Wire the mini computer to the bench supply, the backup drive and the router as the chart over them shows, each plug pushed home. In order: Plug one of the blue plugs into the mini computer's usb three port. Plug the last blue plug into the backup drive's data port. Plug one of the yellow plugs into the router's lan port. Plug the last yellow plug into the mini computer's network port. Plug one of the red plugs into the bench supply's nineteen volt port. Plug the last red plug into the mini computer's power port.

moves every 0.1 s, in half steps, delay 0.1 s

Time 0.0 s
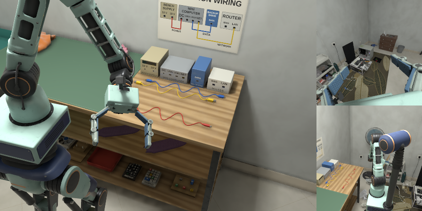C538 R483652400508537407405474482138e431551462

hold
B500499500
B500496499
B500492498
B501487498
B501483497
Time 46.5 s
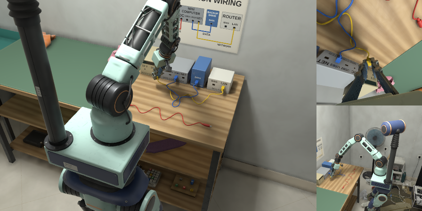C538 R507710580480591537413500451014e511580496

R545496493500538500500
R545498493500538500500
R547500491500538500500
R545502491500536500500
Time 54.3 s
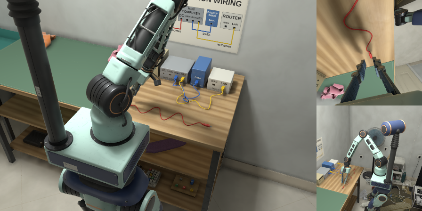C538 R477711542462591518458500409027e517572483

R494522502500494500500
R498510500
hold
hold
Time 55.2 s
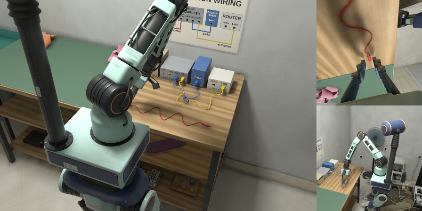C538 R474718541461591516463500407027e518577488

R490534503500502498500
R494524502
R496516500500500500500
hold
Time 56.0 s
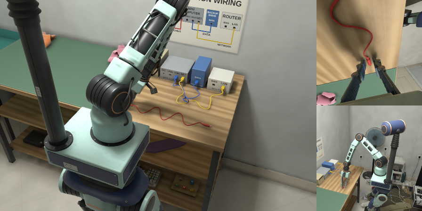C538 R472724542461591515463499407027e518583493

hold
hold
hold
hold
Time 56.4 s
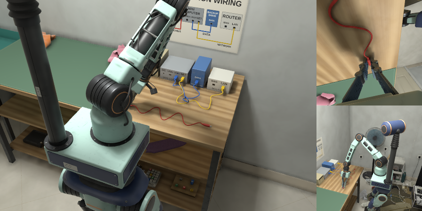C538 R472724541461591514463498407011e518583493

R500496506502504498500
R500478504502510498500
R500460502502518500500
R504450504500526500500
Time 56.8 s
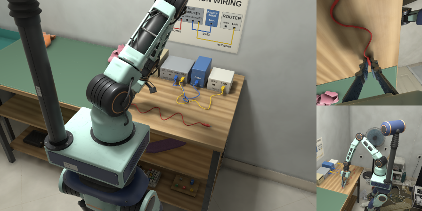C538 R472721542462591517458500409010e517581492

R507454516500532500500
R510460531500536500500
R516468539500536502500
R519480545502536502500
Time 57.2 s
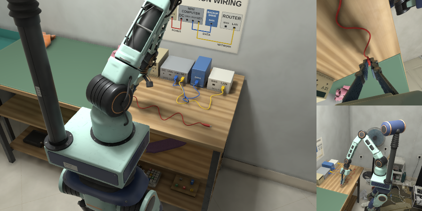C538 R474712547468591526437500422010e512572486

R523488549502538500500
R521492549500538500500
R521492553502538500500
R521494551502536500500
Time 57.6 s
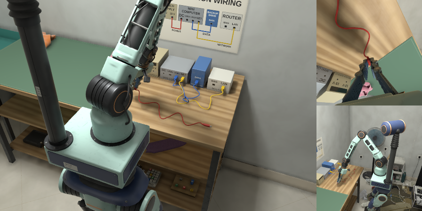C538 R479709557476591534418499443010e507570488

R523496551502536500500
R521498553502538500500
R519498551500538500500
R521500551500538500500
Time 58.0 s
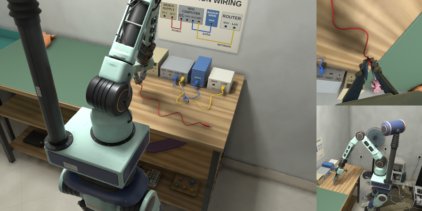C538 R484709569486591539405499468010e499570493

R521500553500538498500
R521502553502538498500
R519502553502538500500
R519506551502538500500
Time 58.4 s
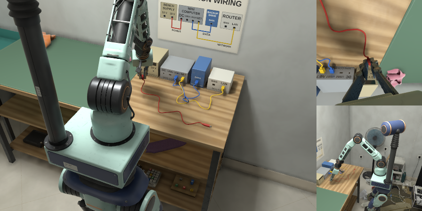C538 R488710580498591541400499496010e485572500

R519508551500536500500
R519512551500536498500
R517516549502536498500
R513520543502530498500
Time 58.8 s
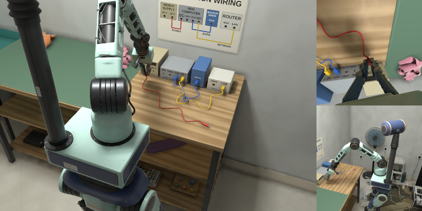C538 R493712591509591540403499523010e468580508

R512522533502522500500
R509524525500512500500
R505518516500506500500
R504508508
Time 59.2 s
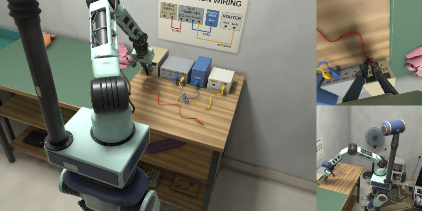C538 R495717598515591538407500537010e458590513

hold
hold
hold
hold
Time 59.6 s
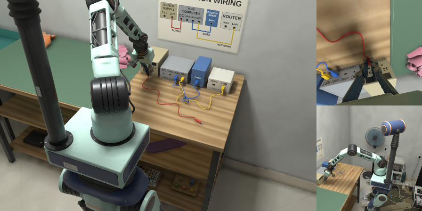C538 R495718599515591538407500537010e458591514

hold
hold
hold
hold
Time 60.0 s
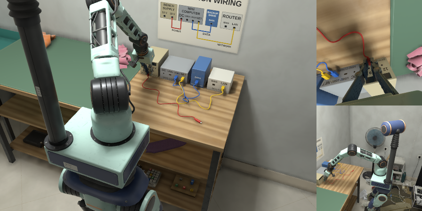C538 R495718598515591538407500537010e458591514

hold
hold
R508500500e498504502
R514500501
R514502503
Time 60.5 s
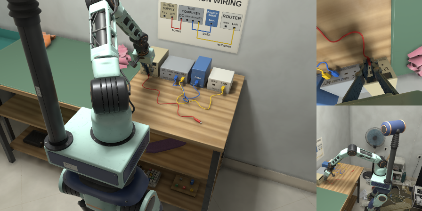C538 R496718599515591538407500537010e457592514

R514500505
R509500509
R505500510
R503500510
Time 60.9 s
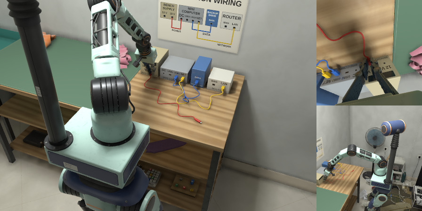C538 R498718600515591538407500537010e459593515

R503498510
R505500510
R505500512500500500500
R507500514
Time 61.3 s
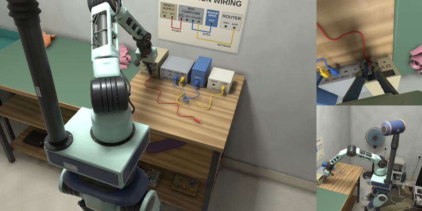C538 R499718601515591538407500537010e459594516

R507500516
R509500519
R509500521
hold
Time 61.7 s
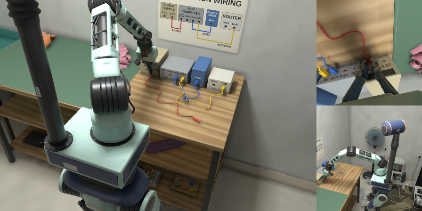C538 R499718603514592537407500537010e459596517

hold
R504500508
R502500502
R500500498
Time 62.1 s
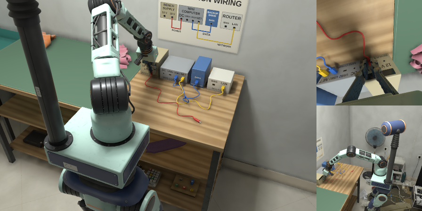C538 R499718603514592537407500537010e459596517

R500500496
hold
R500498496
hold
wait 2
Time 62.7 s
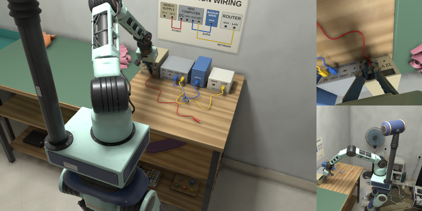C538 R499718603515591538407500537010e459595516

R498498496500500500514
R498498496500500500510
hold
hold
R498492496
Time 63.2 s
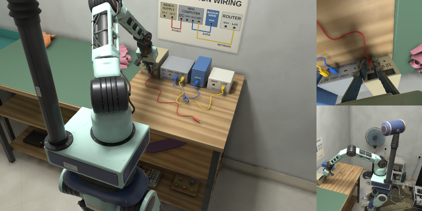C538 R499718602515591538407499537021e459595516

R495474488500502500500
R496456474500510500500
R498452460500522500500
R507458450500530500500
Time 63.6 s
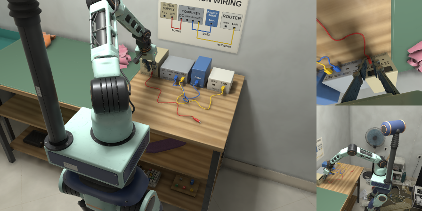C538 R499712599516591538408499540021e457590513

R517470445500536500500
R528482442498540502504
R531494444498538502500
R533498444500538500500
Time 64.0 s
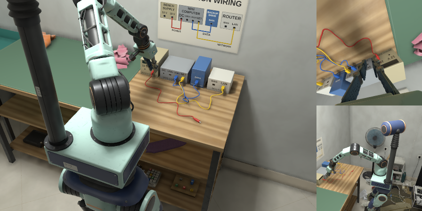C538 R502705588525591533421499561021e447585507

R533500444500538500500
R535500444498538500500
R537500444498540500500
R535498444498540500500e464524500
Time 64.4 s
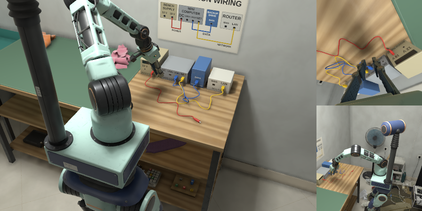C538 R510705576533591525442499581025e441586506

R535498444498538500503
R535500444498538500503
R535502444500538498503
R535502444500538498503
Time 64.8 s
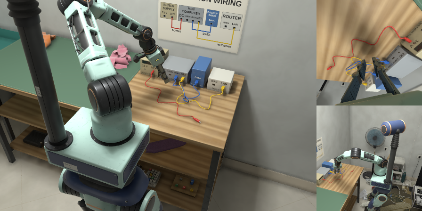C538 R517704564538591514468499595025e436590506

R535502446498538500503
R537504446498538502500
R537506446498538500500
R537508444500538500500
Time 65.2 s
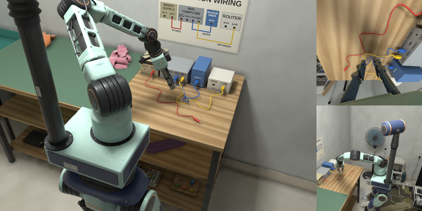C538 R525704552541591502496500600028e435594508

R537508444500538500500
R539506444500538500503
R537506446498538500500e515530521
R537508444498538500497e517530521
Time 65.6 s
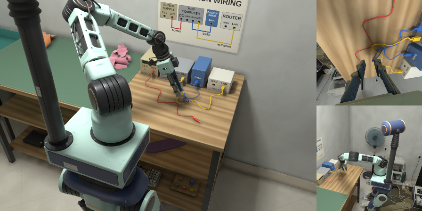C538 R533706540540591491524500597031e437598511

R537508446500538500500e523524519
R539508446500538500500
R539510446500538500500
R535518450500534500500
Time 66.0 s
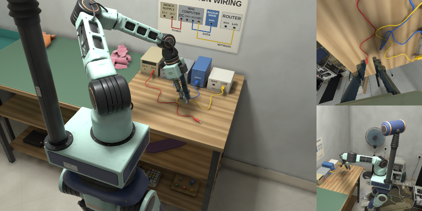C538 R542707528535591479551500586028e443604516

R531526458500530500500
R524532471498522500500
R515532485498514500500
R506524492
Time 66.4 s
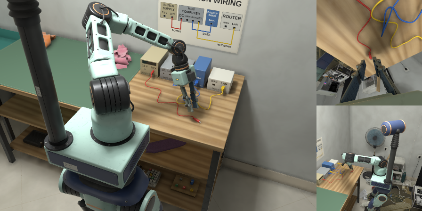C538 R549713519530591471569500573028e451610520

hold
hold
hold
hold
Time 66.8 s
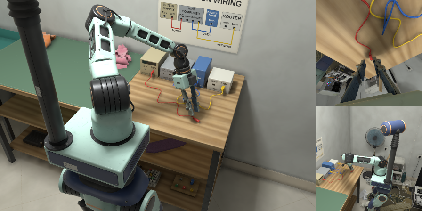C538 R549716518529591470571501571028e452612521

hold
R506512500
R512524499502500500500
R516532497502502498500e513524509
R514534495
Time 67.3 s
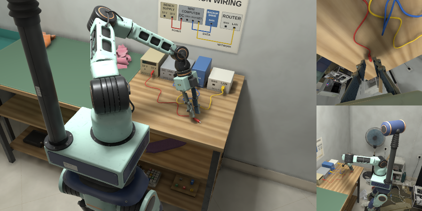C538 R551719518529591471571500571028e454613522

R510534495
R508526496
R504516498
R500510498
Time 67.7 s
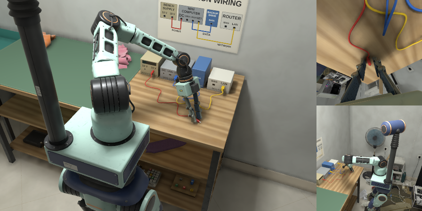C538 R553725517529591471571500570028e457618523

hold
R502512498
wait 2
R502508498
R500506498500500500490
R500504498500500498490
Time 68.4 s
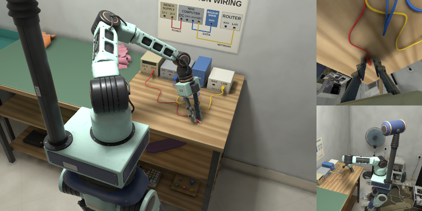C538 R553725517529591471571500570028e458618523

R500504498500500498490
R502504500502500498478
R502504500
hold
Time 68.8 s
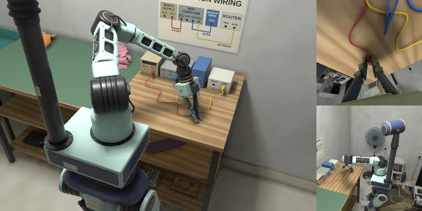C538 R553725517529591471571500570013e457618523

hold
hold
R502500500500498500500
R500482500500494500500
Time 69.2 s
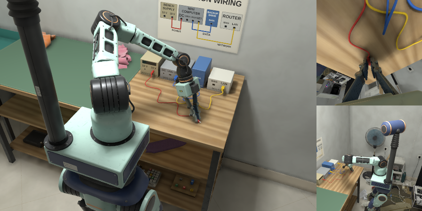C538 R553725517529591471571499570010e457617523

R498462500500488500500
R494450506500478500500
R487448513498470500500e471452480
R478454527498466500500e463456478
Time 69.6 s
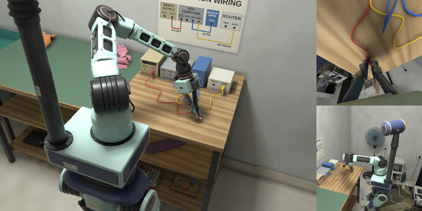C538 R553719517532591475564499577010e455611521

R472466538498464500500e463462478
R467480546500462500500e465468480
R465490550500464500500
R465494552500464500500
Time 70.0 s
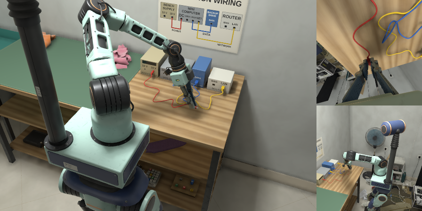C538 R547711525538591484541500591010e447602517

R465496554500462500500
R465496552500462500500
R465496552500462500500
R465496552500462500500
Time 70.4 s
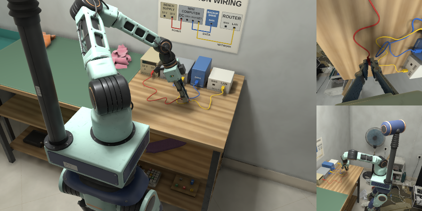C538 R539710536541591494514500599010e443597513

R465496552502464500500
R465498552502464502500
R465498552500462502500
R467498552500462500500
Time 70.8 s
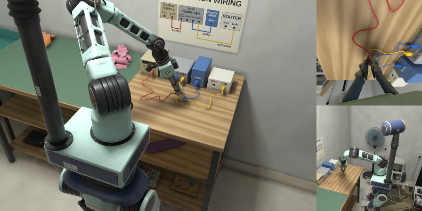C538 R532709547541591506486500599010e443590509

R465498552502462500500e511482491
R465500552500464500500e514482493
R467502552500464500500e524480495
R469502552500462500500e530480496
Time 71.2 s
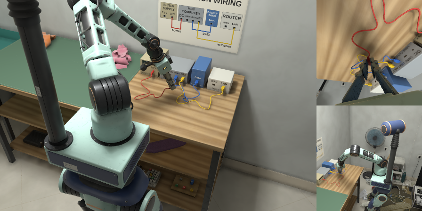C538 R524709559537591517459500591010e445586508

R467502552502462500500e534480496
R467502552502464500500e536482498
R467502552500464500500e540486500
R469502552500462500500e542490503
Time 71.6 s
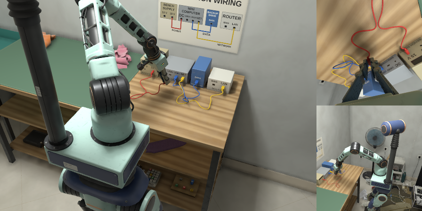C538 R517710570531591527436500577010e451583507

R471502554500462500500e542494505
R475508555502462500500
R479514555500464500500
R489520549500468500500
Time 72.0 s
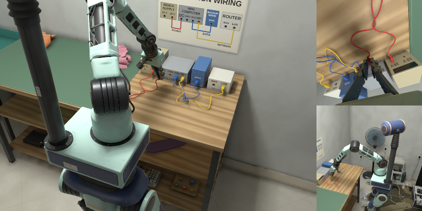C538 R510711581523591534417500556010e460582508

R497524544500472500500
R504524532502482502500
R507520522502492502500
R503512512
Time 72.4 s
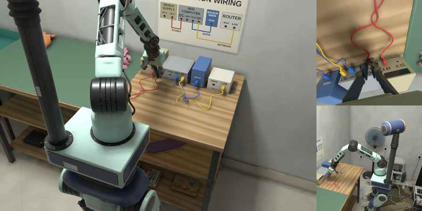C538 R509716591515591538408500538010e469586512

R502506502500498500500
R500500500
hold
hold
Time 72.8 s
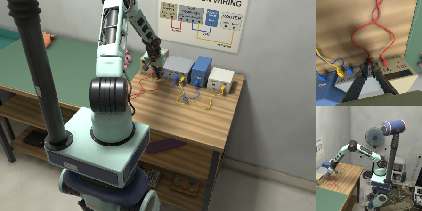C538 R510718592514591538407499536010e471588513

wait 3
R506500502
R512498505498502500500
R514498507
R509500509
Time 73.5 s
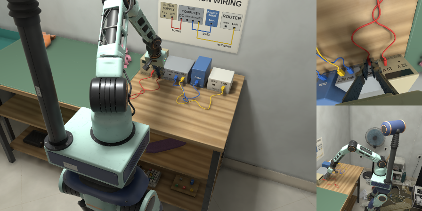C538 R511718593514592538407499537010e471588513

R509502509500500498500
R507500510
R503500510
R503498510
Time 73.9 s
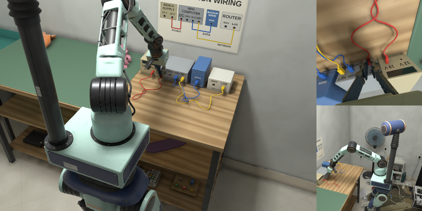C538 R513718595515592537407500537010e471590515

R505500510
R505500512
R507500514
R507500516
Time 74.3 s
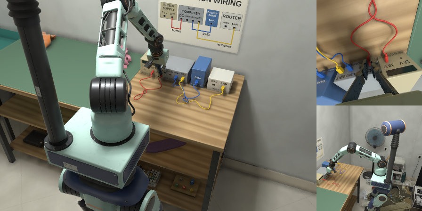C538 R513718596515592537407500537010e470592515

R509500519
R509500519
R507500514
hold
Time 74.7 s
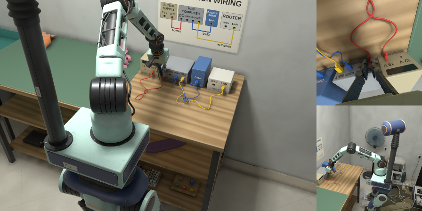C538 R514718598514592536407500537010e470593516

R504500508
R502500502
R500500498
R500500496
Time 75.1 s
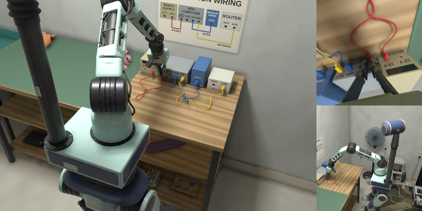C538 R514718598515592537407500537010e470592516

hold
R500500496
hold
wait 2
R500500496500500500514
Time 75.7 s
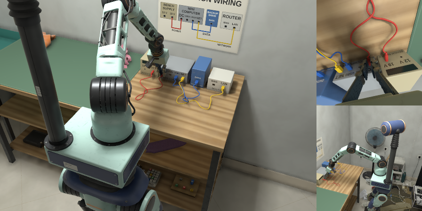C538 R514718597515591538407500537010e471592515

R500500496500500500510
hold
hold
R496490496
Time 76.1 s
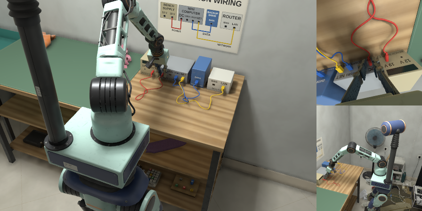C538 R514718597515591538407500537021e471591515

R495474490
R489454477500502500500
R486438465
R483428455498500500514
